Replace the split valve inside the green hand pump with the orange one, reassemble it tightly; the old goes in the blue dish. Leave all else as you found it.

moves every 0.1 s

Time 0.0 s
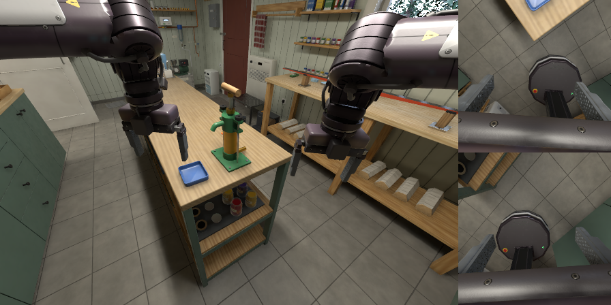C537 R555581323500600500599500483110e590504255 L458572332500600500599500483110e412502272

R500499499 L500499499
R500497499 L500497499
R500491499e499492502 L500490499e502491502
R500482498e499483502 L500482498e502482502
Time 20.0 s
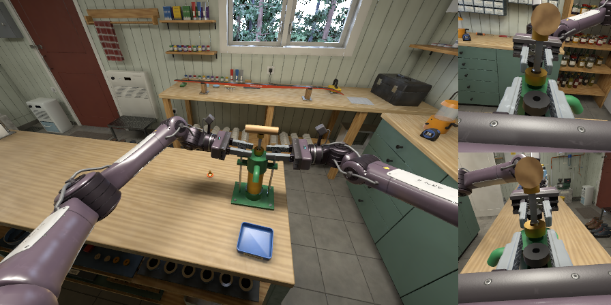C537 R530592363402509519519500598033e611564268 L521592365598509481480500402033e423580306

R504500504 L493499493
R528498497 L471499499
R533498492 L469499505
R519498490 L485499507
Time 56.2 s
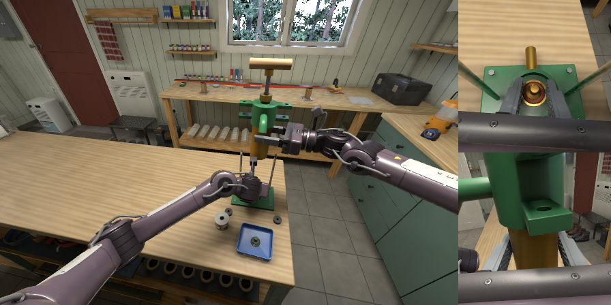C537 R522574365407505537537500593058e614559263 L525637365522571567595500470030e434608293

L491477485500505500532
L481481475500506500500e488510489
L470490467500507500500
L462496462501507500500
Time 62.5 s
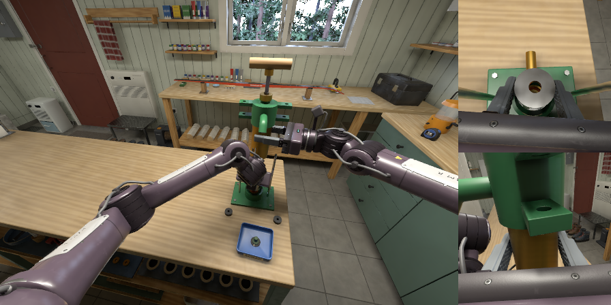C537 R522574364407505537537500593058e614559263 L526632367519580558595500469050e441590304

hold
hold
hold
L498497497
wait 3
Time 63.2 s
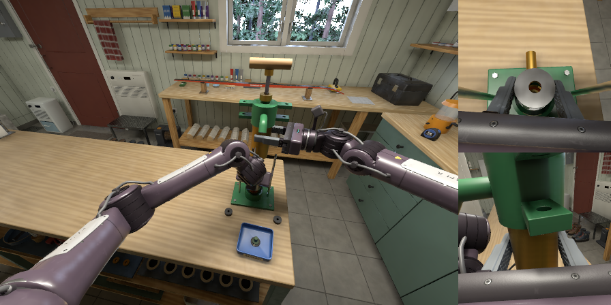C537 R522574364407505537537500593058e614559263 L526632367519580557595500469050e441590304

L499505498
L499510497
L498507494
L497500492503500499500
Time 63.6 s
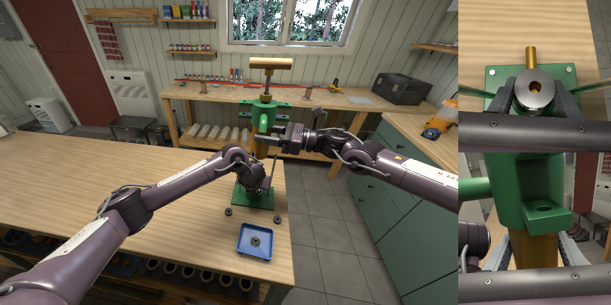C537 R522574364407505537537500593058e614559263 L526635366519579558595500469050e440591303

L497498493508500497500
L497499495512500496500
L498501497508500497500
L499502499503500499500
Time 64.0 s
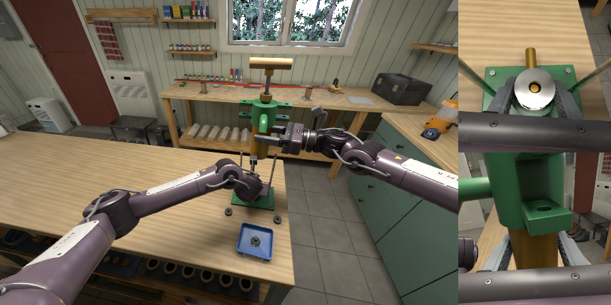C537 R522574364407505537537500593058e615559263 L526636365522571567595500469050e432593302

hold
hold
L499499499500500500512
hold
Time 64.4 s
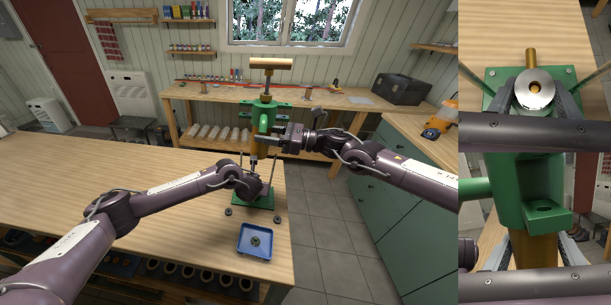C537 R522574365407505537537500593058e614559263 L525636365522571567595500469050e432593302

hold
hold
hold
hold
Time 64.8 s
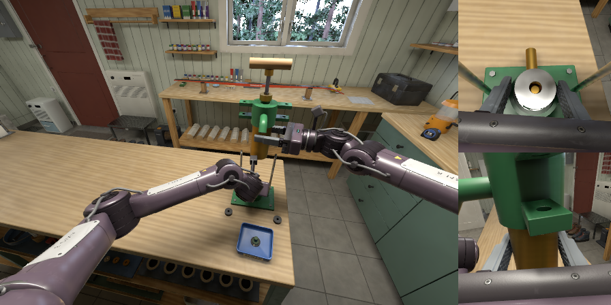C537 R522574365407505537537500593058e614559263 L525636365522571567595500469062e432593302

L498497495
L495491484503503499500
R498493497 L492485472506506498500e475495497
R497503497502500502500 L490482463508507497500e468491496
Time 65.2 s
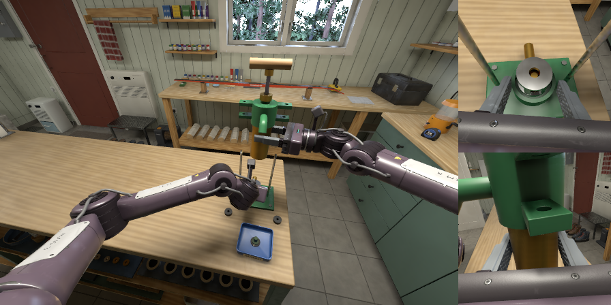C537 R522575364407505537537500593058e614559263 L523632357527566570593500464062e426592301

R497516497 L490482460509508496528
R498532498501500502500e494518507 L491485459509509496500
R498540499e491520509 L492486459508509496500
R498541499e490521509 L493487464507507497500
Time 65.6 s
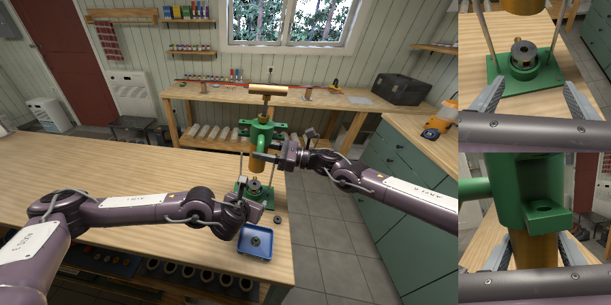C537 R522593365407503537537500593058e613566265 L520626340540555573588500452087e411586298

R498533498e490520508 L495490472505505497500
R499522498e491515507 L497494484503503498500
R499512498
R499500498
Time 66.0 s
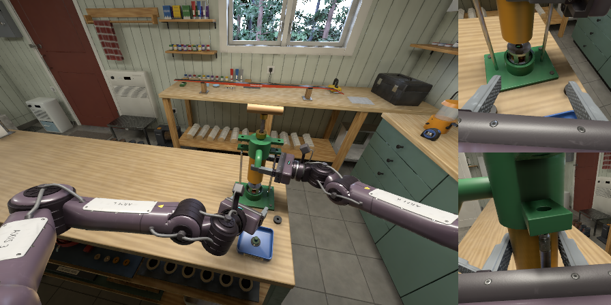C537 R522604365407504537537500593058e610572267 L519624335544551574586500449090e406580297

L500499498
hold
hold
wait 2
R499492498
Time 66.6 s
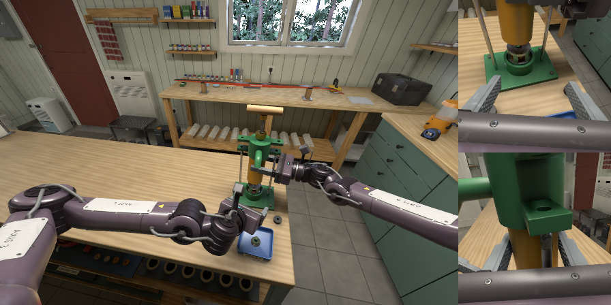C537 R522604365407504537537500593058e610572267 L519624335544552574586500449090e406580297

R499490497
R499489497
hold
hold
hold
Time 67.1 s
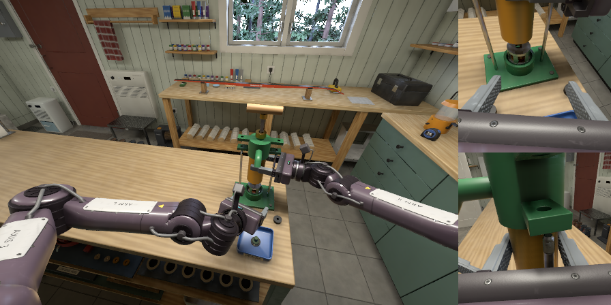C537 R521604364407504537537500593058e611571267 L519624335544552574586500449090e406581297

R500496499
R500499499500501500500
R500501499
R499499499
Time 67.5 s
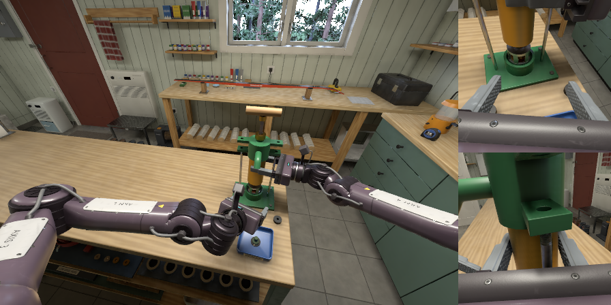C537 R522606365408505538538500592058e610572267 L519624335544552574586500449090e406581297

R499497498
R499494498501500502500
hold
hold
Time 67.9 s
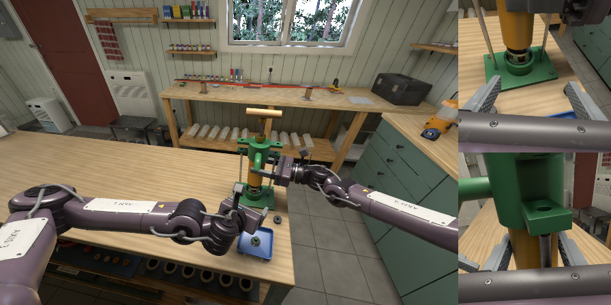C537 R522607365408505538538500593058e610573267 L519624335544552574586500449090e406581297

R499498498
R499504498501500502500
R499506498
R499502498
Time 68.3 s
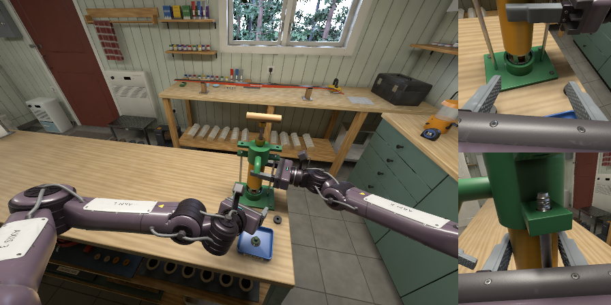C537 R522611365407504538538501593058e609575267 L519624335544552574586500449090e406581297

R499497498
hold
hold
R500495499
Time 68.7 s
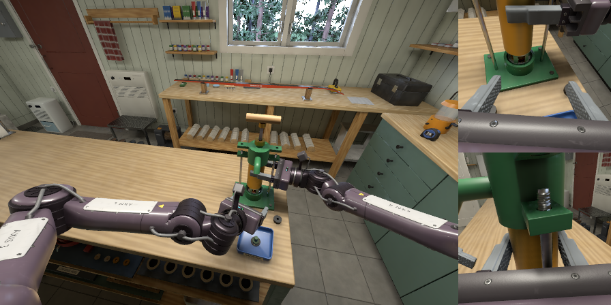C537 R522611365408504538538500593058e609576268 L519624335544552574586500449090e406581297

R500494500
R499494500
R498494499
R498494498
R498494497
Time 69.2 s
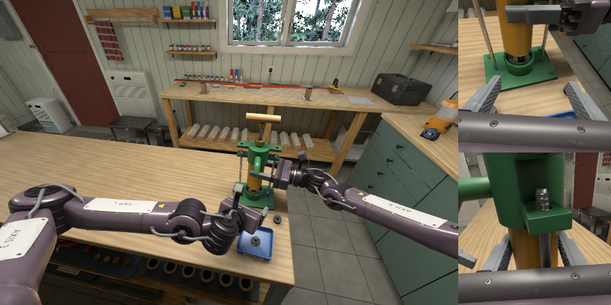C537 R521611365408504538538500593058e608576268 L519624335544552574586500449090e406581297

R498494496
R499494496
R500494497
R501494498
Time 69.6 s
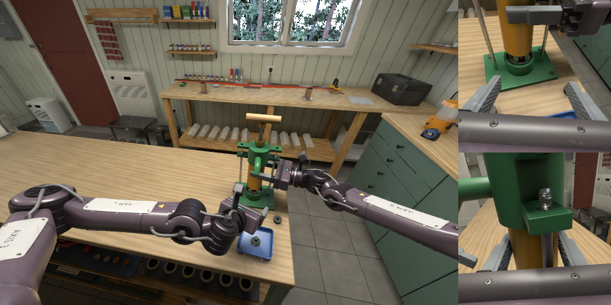C537 R522611365408504538538500593058e609575267 L519624335544552574586500449090e406581297

R502494499
R501494500
R500494501
R498492500
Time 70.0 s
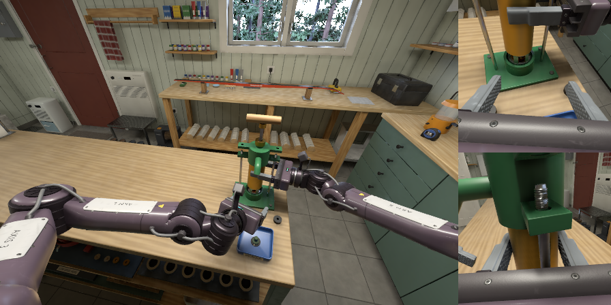C537 R522612365407504538538500593058e609576268 L519624335544552574586500449090e406581297

R498492499
R498493498
R498494498
R499494498
hold
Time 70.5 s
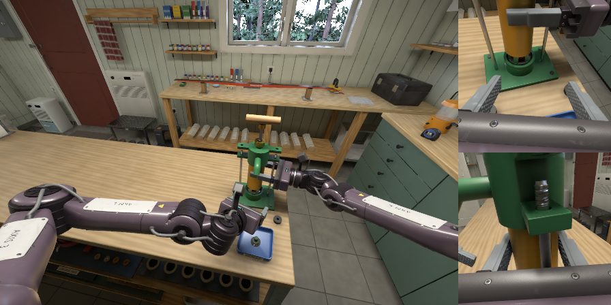C537 R522612365408504538538501593058e609576267 L519624335544552574586500449090e406581297

R499493498
hold
hold
R499497498
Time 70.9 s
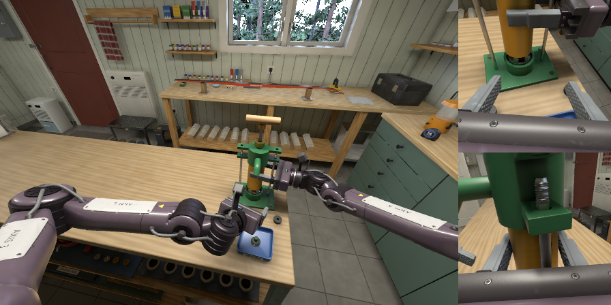C537 R522613365408504538538500593058e608576267 L519624335544552574586500449090e406581297

R500501498
R500506498
R500511498
R500515499
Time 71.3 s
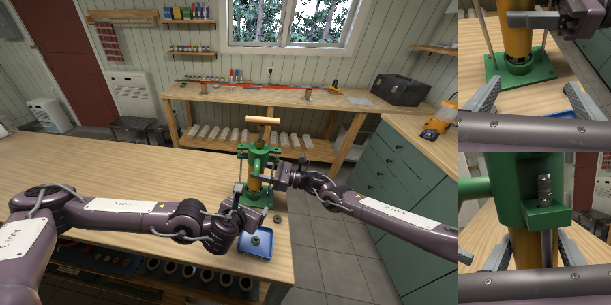C537 R522613366407502538538499593058e608578269 L519624336544551574586500449090e407581299

R500519499
R500521499498500499500
R500524499
R500524499
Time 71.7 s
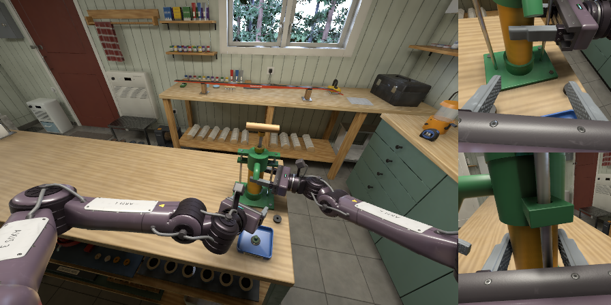C537 R522620366407503538538501593058e606581269 L519625336544552574586500449090e406581298

hold
hold
hold
R499494498500500499527
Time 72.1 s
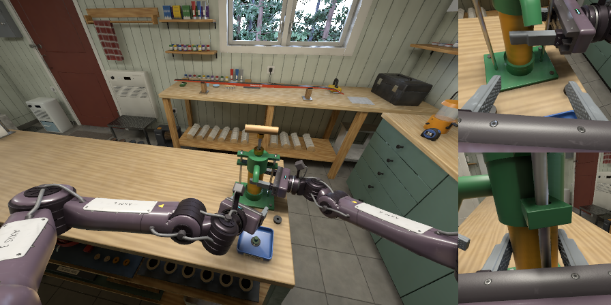C537 R522621365407504537538501593058e606581268 L519624335544552574586500449090e406581297

R499495498501500500500
hold
hold
hold
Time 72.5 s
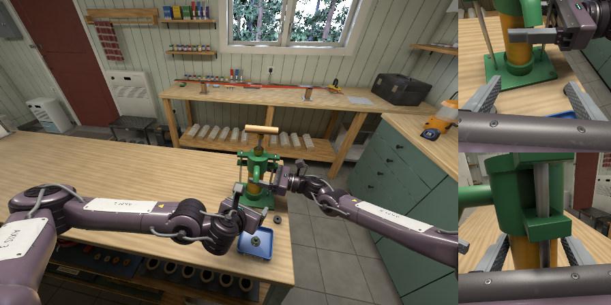C537 R522619366407503537537499593078e606581269 L519624335544551574586500449090e406581298

R500504497
hold
hold
R503501498 L499500499499501500460
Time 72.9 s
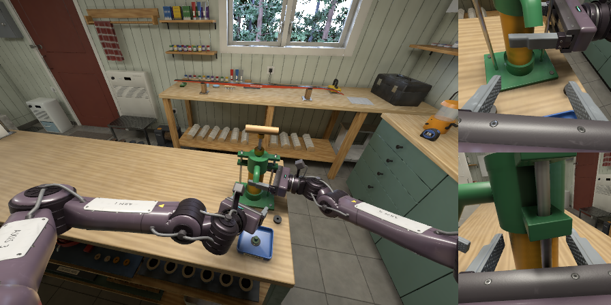C537 R522620366407503537538500593085e606581269 L519624336544552573586500449090e406581298

R518501491e508494494 L493504501498506501460
R535501482499501498500 L487508503497512502460
R542501474498503494500 L483510504496515503460
R540502469496505490500 L482511503496516504471
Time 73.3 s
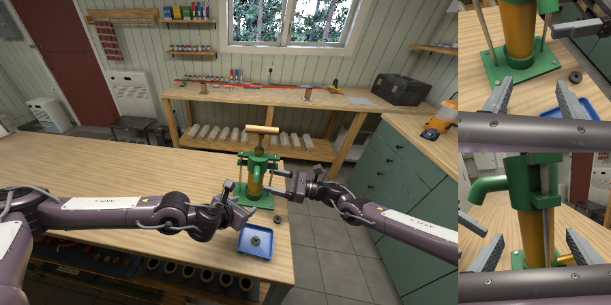C537 R537620357409510541541500591085e614576261 L513629337554557562575500434052e398577293

R530506469494506487500 L481511504496516504500
R519511473492507485460 L480512505496516504500
R509516477491507484460 L480512505496517504500
R503518479491507484460 L481512505496517504500
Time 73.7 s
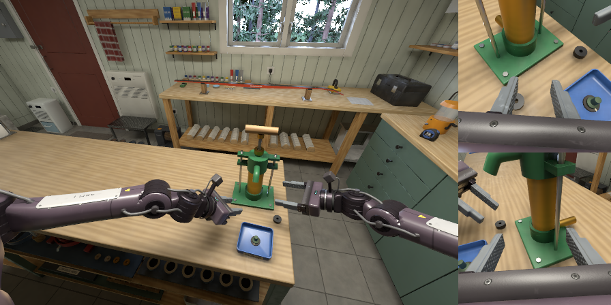C537 R545626346419535548551500586080e624565249 L505634340564564543556500417044e390573287

R502519480491507485500e505484491 L481512505497516505500
R502518480491507485472 L481511504498516505500e499493500
R502518480490508485500 L484510503498514504500e501491503
R502518480490508486500 L487507502498511503500e503495504
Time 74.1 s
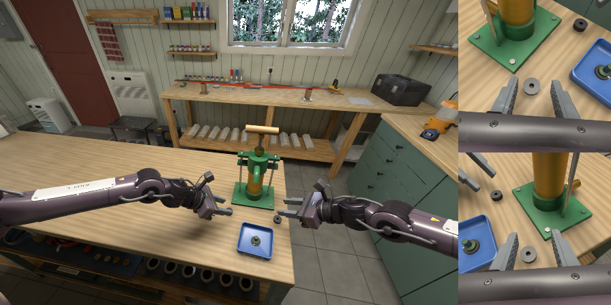C537 R546635338436558550561500579045e626559245 L497639342567570526536500407044e389569286

R502516482490506488500 L493504500499506502500
R501512486492505491500 L498500499500502501500
R501506491496503495500 L500499499
R500501496499501498500
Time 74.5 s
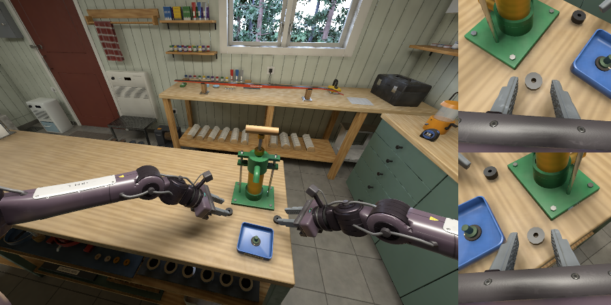C537 R547639333446570547566500575044e626557246 L496640342567571523532500405044e389569286

R500499499
hold
hold
hold
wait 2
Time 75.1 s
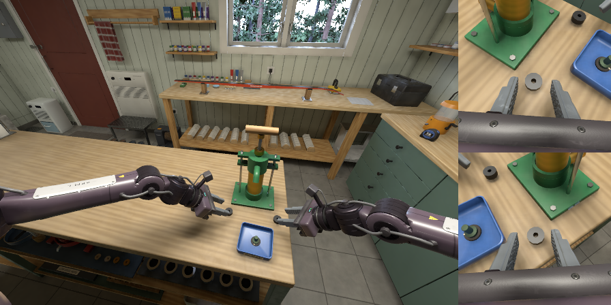C537 R546639333446570547566500575044e625557246 L496640342567571523532500405044e389569286

R500501499 L500500500
R500503500 L501501500
hold
hold
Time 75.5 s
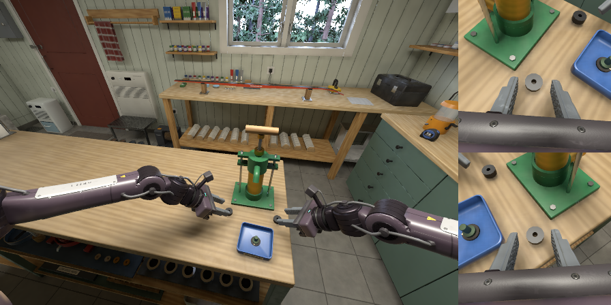C537 R546640333446570547566500575044e625557246 L497640343567571523532500405044e389569287

hold
R494508503499500500500 L505508501
R490518507 L511517503
R490520507 L512520504
R493516505500500499500 L509517503
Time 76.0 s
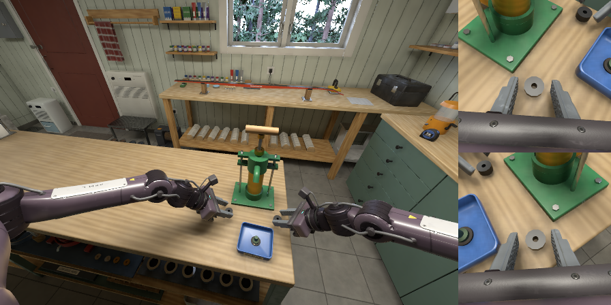C537 R543647336446570546566501576044e623559252 L500646344567571523532500405044e393573290

R497508502 L504509500
R499502499500500500500
hold
R500499498500500500460 L499499499500500500460
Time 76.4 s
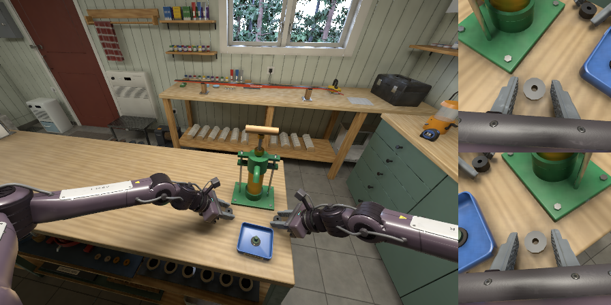C537 R542649336446571546565500576044e622560254 L501649344567571523532500405044e394574291

R500499499500500500460 L500500500500500500460
R500500500500500500460 L500500499500500500460
L500499499500500500460
R500499498500500500471 L500499499500500500471
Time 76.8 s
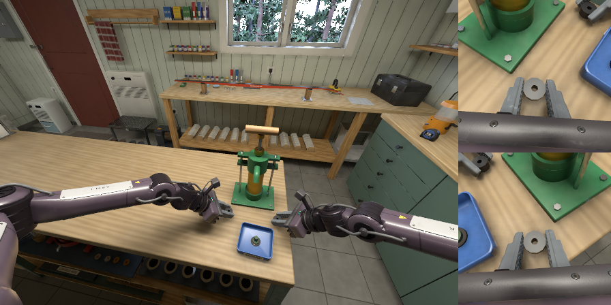C537 R542649336446571546565500576029e621561254 L501649344567571523532500405028e394574291

hold
R500499499
L499499499
hold
hold
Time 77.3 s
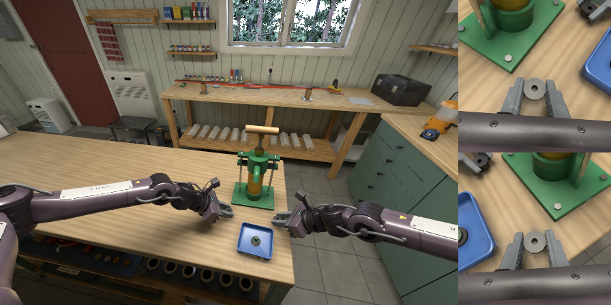C537 R542649336446571546565501576029e622560254 L501649344567571523532500405028e394574291

hold
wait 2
R500481499500499500500 L500481499500501500500
R500462499500498500500 L500462499500502500500
R500452499500496500500e503480492 L500453498500503500500e497480501
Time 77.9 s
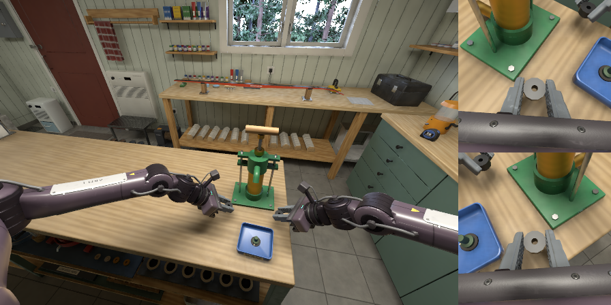C537 R542638336445571545564501577029e623558251 L501638344568571521530500405028e393571290

R499451499500496500500e502479493 L500451499500504500500
R499450503500496500500e500482495 L501450503500504500500
R498451506500496500500e499483498 L503451505500504500500
R498451510500496500500e496482503 L505451508500504500500
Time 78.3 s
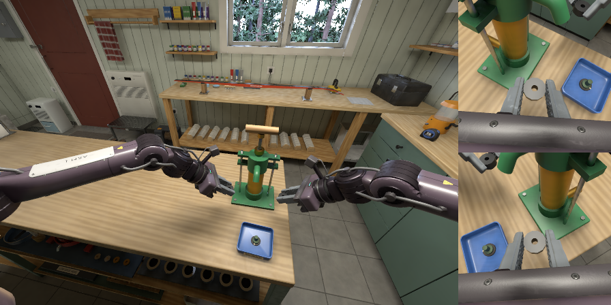C537 R542616338443571542559500581029e624549248 L502616346569570518525500403028e392562291

R497451513500496500500e493480507 L505451511500504500500
R496453515500497500500 L506453513500503500500
R496454517500497500500 L507454516500503500500
R496458520500496500500 L508458518500504500500
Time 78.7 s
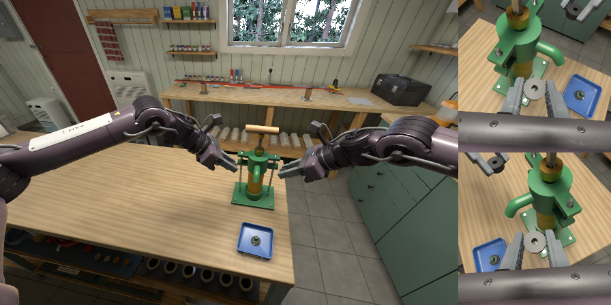C537 R541596346440571538555501584029e620541251 L505596353570571514519500402028e397554295

R496464523500496500500 L510464520500504500500
R496478528501496500500 L512478524500504500500
R496491530501497500500e479492526 L513491527500504500500
R497501525500498500500e481495523 L512501523
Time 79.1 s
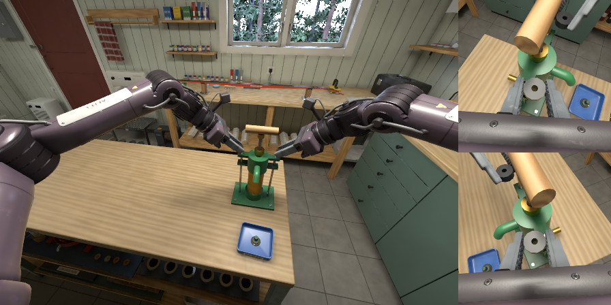C537 R539588358438571535550501587029e613536260 L511588364570571509513499401028e409548302

R497504517501498500500 L508504516501501500500
R498503507 L503503506
hold
hold
